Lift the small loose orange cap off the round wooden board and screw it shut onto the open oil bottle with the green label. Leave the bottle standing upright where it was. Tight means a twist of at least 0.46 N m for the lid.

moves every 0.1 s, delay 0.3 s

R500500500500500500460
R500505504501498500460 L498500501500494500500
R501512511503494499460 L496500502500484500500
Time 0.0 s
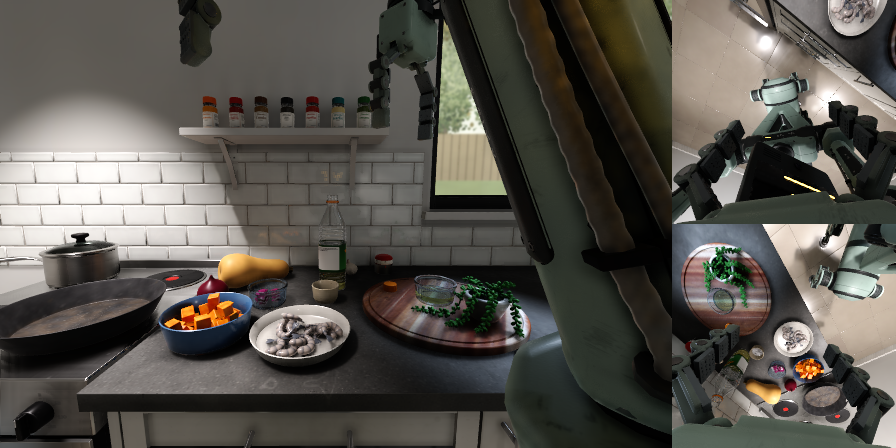C508 R529480350500600500429500429116e512460277 L469481281500600500571500571116e443460211

R502519520505488497460 L495500503500476500500
R503526527507482496460 L495500503500472500500e509497497
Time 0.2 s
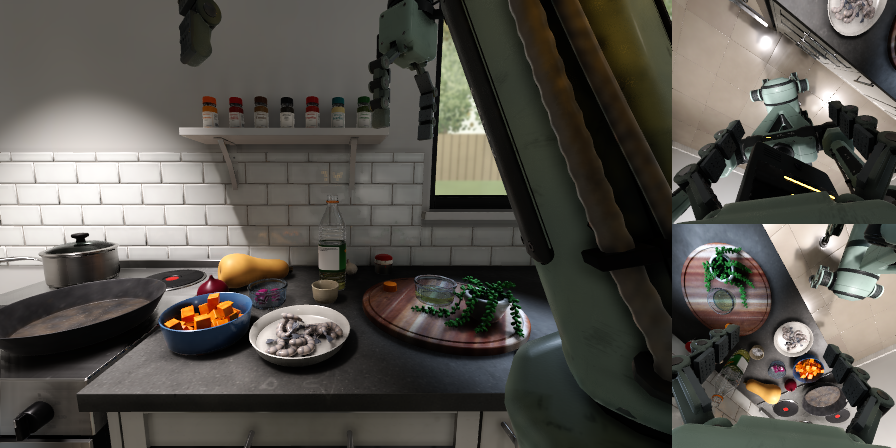C508 R529481350500600500430500429116e512460277 L468481281500600500570500572116e443460211

R503530530509478494464 L494500503500469500500e511497496
R503531530511474493500e488504494 L494500503500466500500e509498498
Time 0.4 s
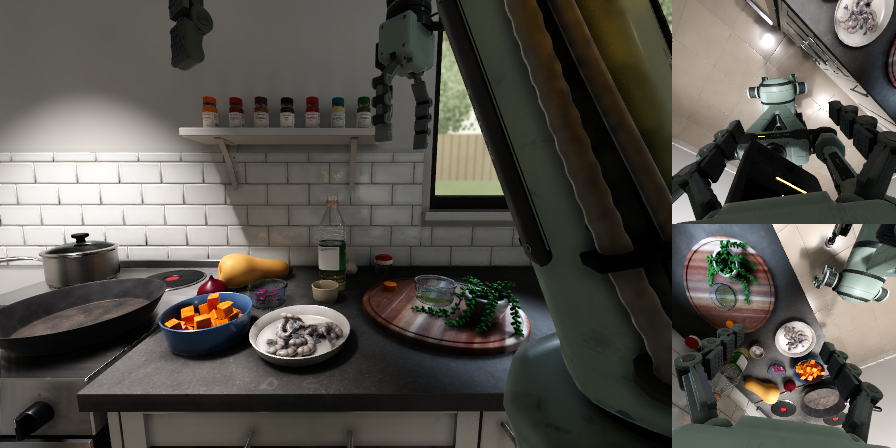C508 R530484354501600503434503425101e511460277 L467481282500600500558500582116e443460211

R502529529512472491500 L494500504500464500500e502500501
R502528529512473489500 L494500504500462500500e498501503
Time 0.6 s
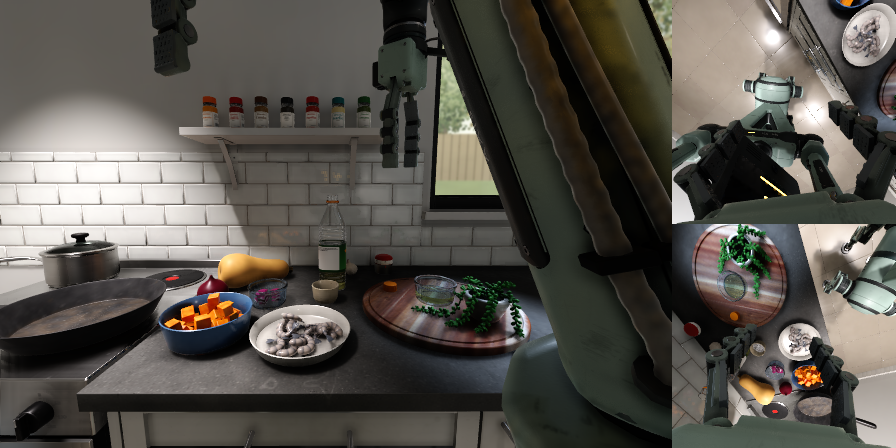C508 R530491360504600509447510416072e510460277 L466481283500600500538500593116e445459210

R503526527511473488500 L495500503500459500500e500501502
R503525526510473486500 L495500503500457500500e501500501
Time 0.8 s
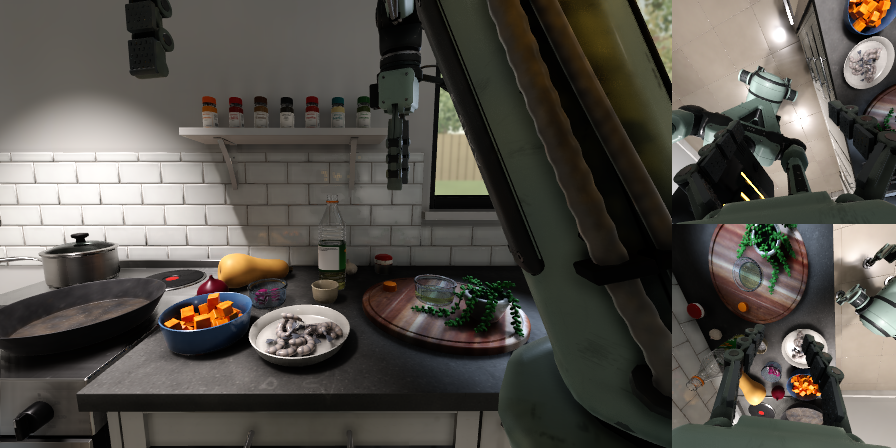C508 R531497367506598518466520408058e508461276 L465480283500600500511500599116e447458210

R502524526510474485500 L496500502500456500500e500500501
R501525526509474484500e492503497 L498500501500455500500e499500500
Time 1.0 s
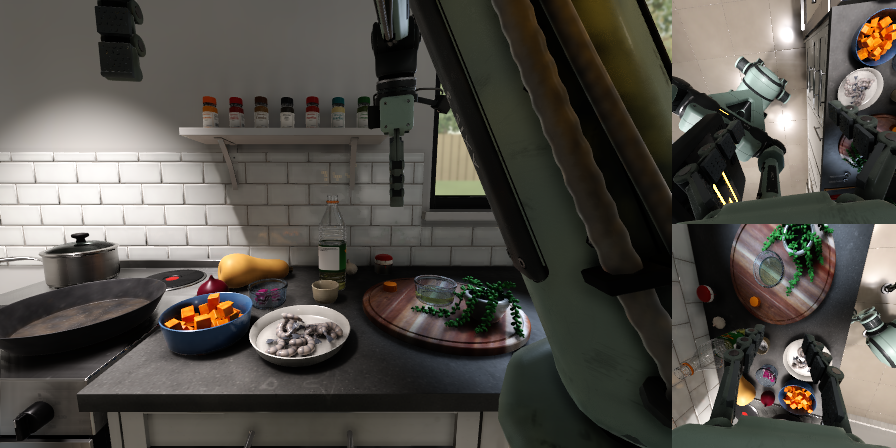C508 R532504373510595528488529405058e507461275 L464481284500600500481500598116e447459210

R502525525509475483500e488505500 L500500500500453501500e498501501
R503525525509476482500 L500500500500452500500
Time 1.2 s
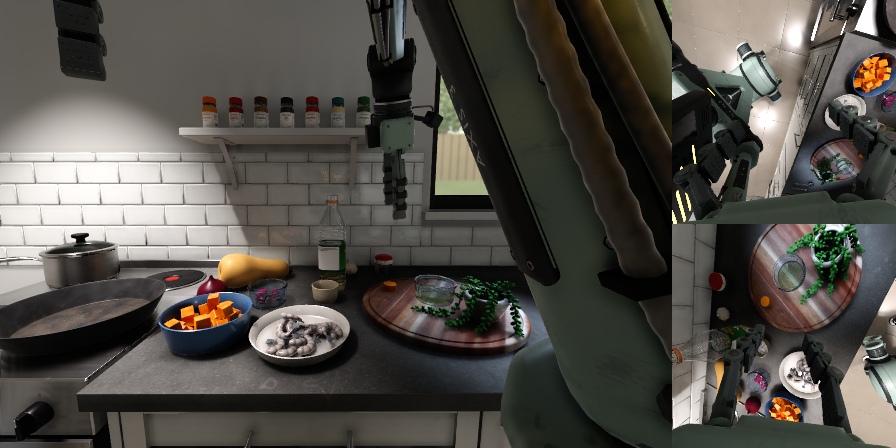C508 R532509379513592537511536407058e506461273 L462481285500600500449500586116e447459211

R503526524508476480500 L500500500500452500500e502499499
R503528523507477479500 L500500500500452500500e499500500
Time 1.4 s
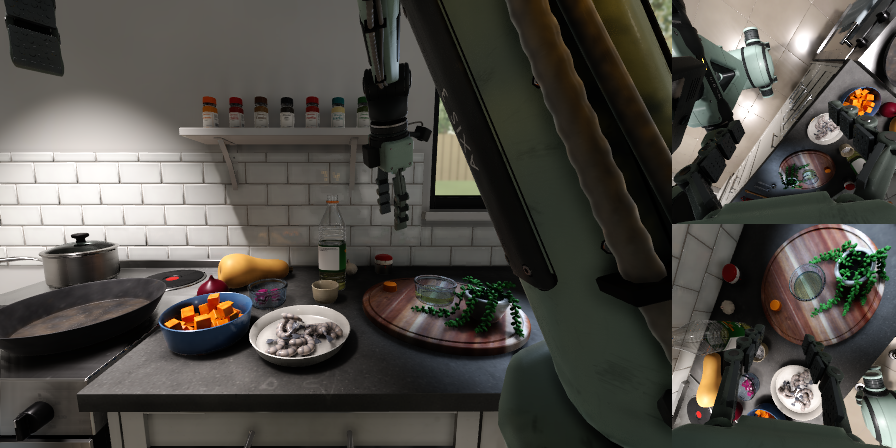C508 R533515385516587546533539414058e505462273 L462481285500600500422500563116e447459211

R503530523507478479500 L500500500500452500500e498501500
R504533524507479478500 L500500500500452500500e500501500
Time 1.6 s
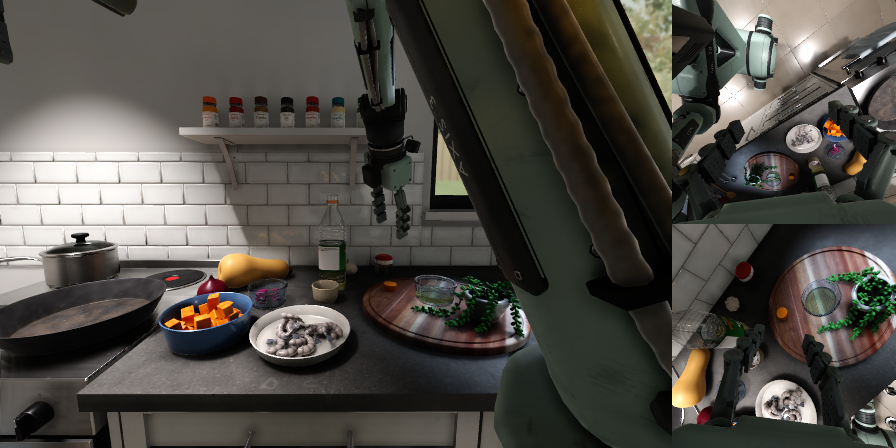C508 R533521390519582555554538425058e504462274 L462481285500600500404500529116e448459211

R504536523506481477500 L500500500500452500500e500500500
R504538521506484478500 L500500500500453500500e498500501
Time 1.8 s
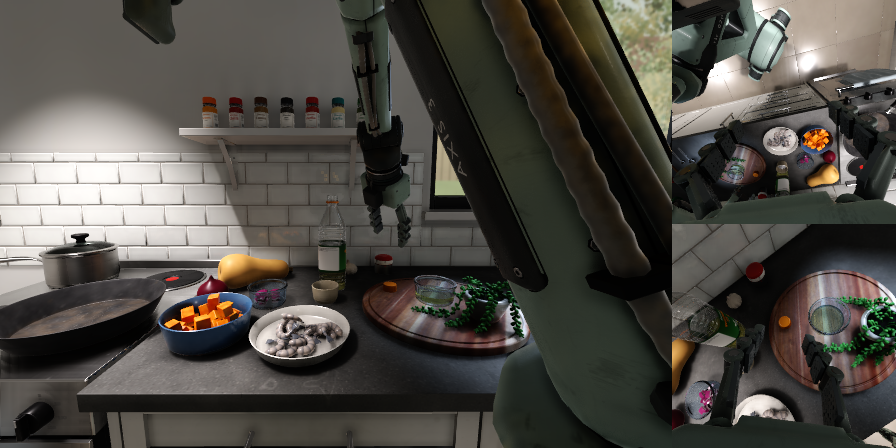C508 R534527395522575562572531437058e504462275 L462481285500600500400500492116e448459211

R504534517505487483500 L499500500500454500500e499500501
R503528512503491488500 L500500500500455500500e501500500
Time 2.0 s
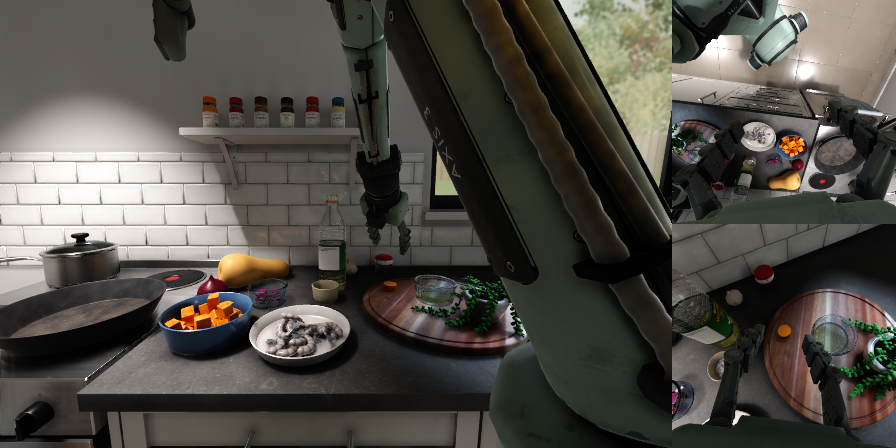C508 R535535401524568569585520451058e504463279 L462481285500600500410500456116e447459211

R503518507501495493500 L501499500500457500500e500500501
R501508503500498497500 L500500500500459500500e500500500
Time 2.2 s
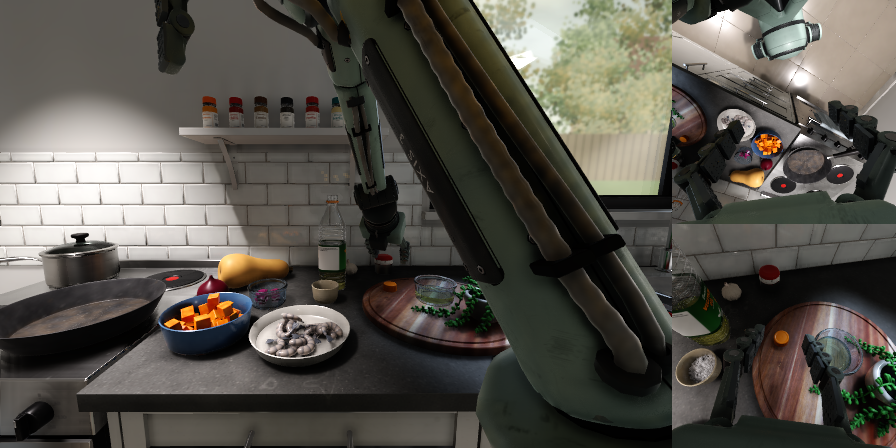C508 R536543405526561575592508461058e502465285 L462481285500600500431500427116e447459211

L500500500500461500500e499500500
R500499499 L500500500500463500500
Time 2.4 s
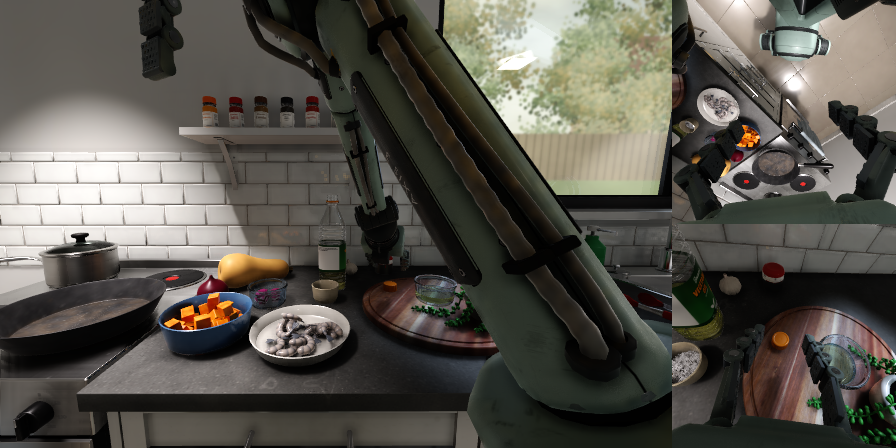C508 R536549407526558577594501467058e500468290 L462481285500600500460500408116e447459211

L500500500500466500500e499500500
L500500500500468500500
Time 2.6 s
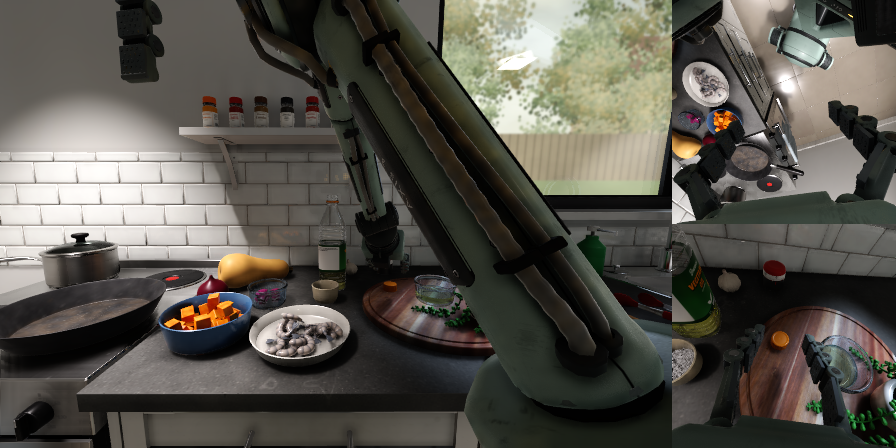C508 R537550408526558577595500468058e500468292 L462481285500600500491500400116e447459211

L499500500500472500500e497501501
L500500500500475500500
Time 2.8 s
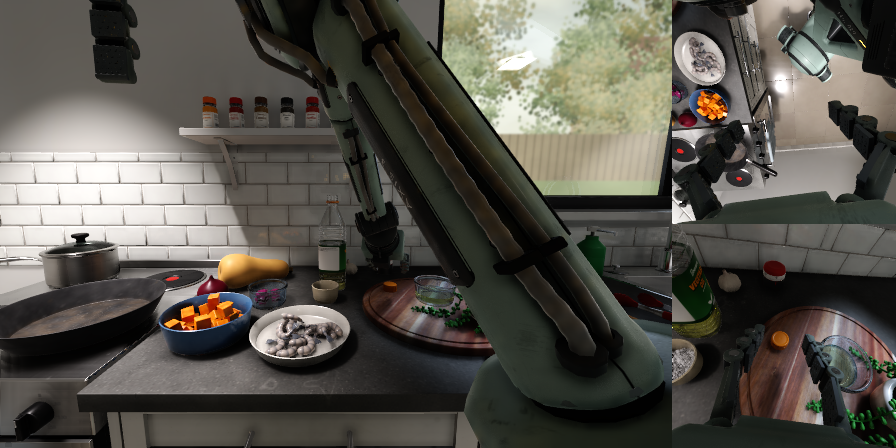C508 R537550408526557577595500468058e500468292 L462481285500600500519500402116e448459211

L500500500500483500500
L501500500500493500500
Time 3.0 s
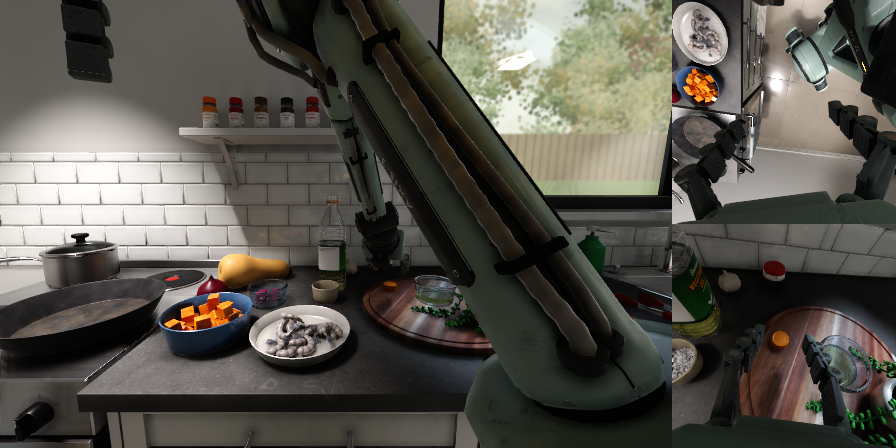C508 R537550408526558577595500468058e500468292 L462481285500600500542500409116e448459211

hold
hold
